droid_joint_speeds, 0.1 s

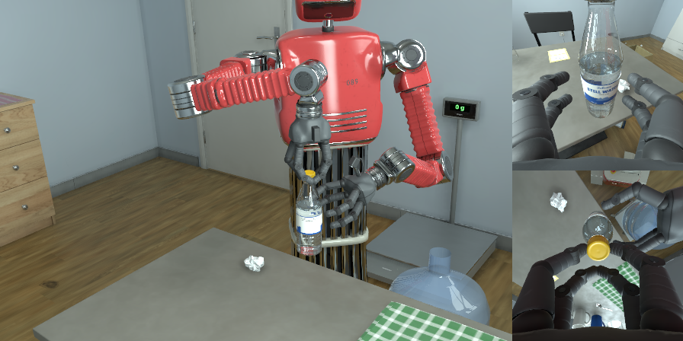R joints 94 34 -78 97 -89 102 144, 523 -147 1017, 0 0 -100, -14 99 0, 24, tips 18 -19 146, 18 21 146, -18 3 145, -18 -6 145. L joints 24 12 -36 108 -124 52 -121, 492 -113 907, 33 -89 -32, -94 -35 0, 78, tips 18 48 147, 18 -46 147, -18 -46 147, -18 46 147. Torso joints 416. Camera 1725 -357 1521, -93 6 -37, 9 99 -6

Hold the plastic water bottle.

[0.01, 0.01, 0.01, 0.00, 0.01, 0.01, 0.00, 0.93, 0.000, 0.000, 0.000, 0.000, 0.000, 0.000, 0.000, 0.000, 0.000, 0.000, 0.000, 0.000, 0.12, -0.22, -0.08, -0.25, -0.11, -0.04, -0.01, 0.30, 0.000, 0.000, 0.000, 0.000, 0.000, 0.000, 0.000, 0.000, 0.000, 0.000, 0.000, 0.000, -0.006]
